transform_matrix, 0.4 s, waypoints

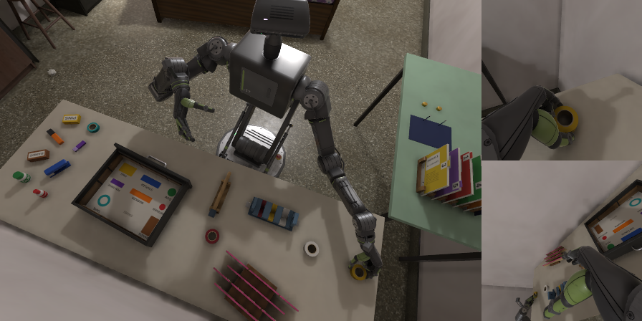R 413 -58 353, 8 99 -15, 91 -13 -38, 96, tips 15 -12 123, 21 106 124, 4 106 125, -13 107 122, -28 104 102. L 488 710 18, 64 0 -77, 0 -100 0, 35, tips 15 -11 125, 15 -79 126, 6 -44 73, -10 -40 64, -21 -39 58. Base. Camera 743 246 1024, -38 -17 -91, -50 86 5
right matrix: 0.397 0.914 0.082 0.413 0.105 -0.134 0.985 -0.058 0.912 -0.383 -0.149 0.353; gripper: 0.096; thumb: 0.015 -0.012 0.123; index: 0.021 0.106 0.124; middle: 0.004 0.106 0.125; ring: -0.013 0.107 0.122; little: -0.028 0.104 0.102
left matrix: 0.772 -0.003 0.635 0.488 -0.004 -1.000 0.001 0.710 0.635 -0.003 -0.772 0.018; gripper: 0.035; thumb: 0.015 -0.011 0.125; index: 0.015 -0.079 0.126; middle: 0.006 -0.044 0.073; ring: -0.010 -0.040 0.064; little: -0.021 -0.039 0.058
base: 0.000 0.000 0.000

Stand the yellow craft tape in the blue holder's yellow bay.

right matrix: 0.397 0.914 0.082 0.413 0.105 -0.134 0.986 -0.058 0.912 -0.383 -0.149 0.353
left matrix: 0.771 -0.001 0.637 0.489 -0.005 -1.000 0.004 0.707 0.637 -0.006 -0.771 0.041; gripper: 0.020; thumb: 0.016 -0.030 0.122; index: 0.017 -0.061 0.123; middle: 0.006 -0.044 0.069; ring: -0.010 -0.040 0.060; little: -0.021 -0.040 0.055
